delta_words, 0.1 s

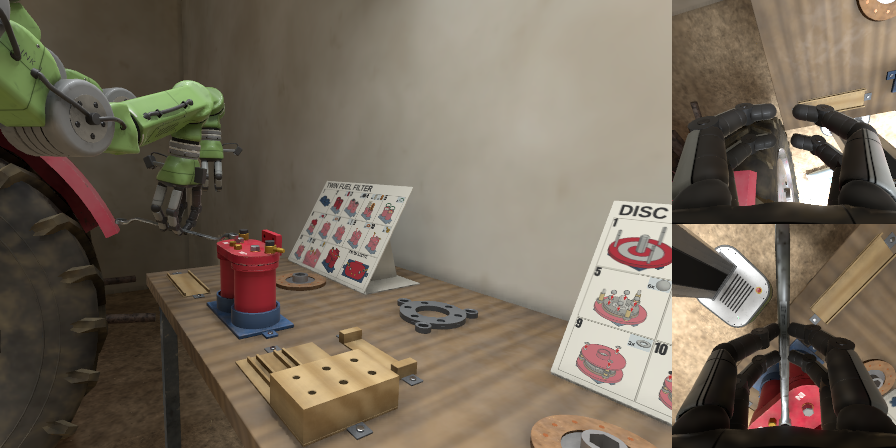R -337 129 833, -17 98 5, 24 0 97, 6, tips 18 -11 146, 18 11 146, -18 11 146, -18 -11 146. L -367 77 1182, 0 100 -1, 33 0 -94, 15, tips 19 15 131, 18 -16 131, -18 -15 131, -18 16 131. Base. Camera 1109, 0 14 99, 100 -2 0

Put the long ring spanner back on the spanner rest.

R up 4 tipleft 1 close 6t500527483i500461472m500464477r500538474 L right 0 open 1t500500500i500500500m500501500r500500500 B500500500
